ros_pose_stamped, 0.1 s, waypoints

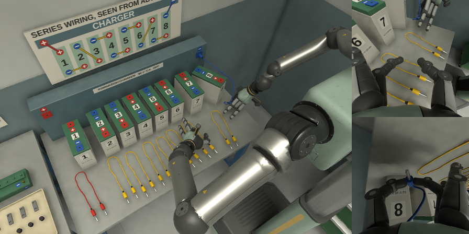R 510 -41 801, 34 37 -86, -63 77 9, 10, tips 0 -15 128, 23 88 141, 0 12 131, -23 79 145. L 406 247 877, 42 -74 -52, -89 -46 -7, 30, tips 0 25 145, 23 -101 130, 0 -23 146, -23 -103 129. Base. Camera -62 697 1918, 48 -31 -82, -52 -86 2
right_pose: {position: {x: 0.5099, y: -0.0411, z: 0.8007}, orientation: {x: -0.313, y: 0.913, z: 0.127, w: 0.228}}
right_gripper: {position: 0.0099}
right_thumb: {thumb_x: 0.0000, thumb_y: -0.0154, thumb_z: 0.1285}
right_index: {index_x: 0.0230, index_y: 0.0881, index_z: 0.1406}
right_middle: {middle_x: 0.0000, middle_y: 0.0122, middle_z: 0.1314}
right_ring: {ring_x: -0.0230, ring_y: 0.0789, ring_z: 0.1448}
left_pose: {position: {x: 0.4063, y: 0.2469, z: 0.8767}, orientation: {x: 0.736, y: -0.469, z: 0.431, w: 0.228}}
left_gripper: {position: 0.0301}
left_thumb: {thumb_x: 0.0000, thumb_y: 0.0248, thumb_z: 0.1449}
left_index: {index_x: 0.0230, index_y: -0.1013, index_z: 0.1304}
left_middle: {middle_x: 0.0000, middle_y: -0.0230, middle_z: 0.1464}
left_ring: {ring_x: -0.0230, ring_y: -0.1029, ring_z: 0.1286}
base: {forward: 0.0000, left: 0.0000, turn_left: 0.000}

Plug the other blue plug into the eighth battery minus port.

right_pose: {position: {x: 0.4871, y: -0.0605, z: 0.8287}, orientation: {x: -0.271, y: 0.926, z: 0.102, w: 0.241}}
right_gripper: {position: 0.0000}
right_thumb: {thumb_x: 0.0000, thumb_y: -0.0106, thumb_z: 0.1263}
right_index: {index_x: 0.0230, index_y: 0.0894, index_z: 0.1398}
right_middle: {middle_x: 0.0000, middle_y: 0.0027, middle_z: 0.1263}
right_ring: {ring_x: -0.0230, ring_y: 0.0780, ring_z: 0.1453}
left_pose: {position: {x: 0.4062, y: 0.2468, z: 0.8767}, orientation: {x: 0.737, y: -0.466, z: 0.434, w: 0.226}}
left_gripper: {position: 0.0305}
left_thumb: {thumb_x: 0.0000, thumb_y: 0.0248, thumb_z: 0.1450}
left_index: {index_x: 0.0230, index_y: -0.1032, index_z: 0.1291}
left_middle: {middle_x: 0.0000, middle_y: -0.0237, middle_z: 0.1464}
left_ring: {ring_x: -0.0230, ring_y: -0.1034, ring_z: 0.1292}
base: {forward: 0.0001, left: 0.0001, turn_left: 0.001}
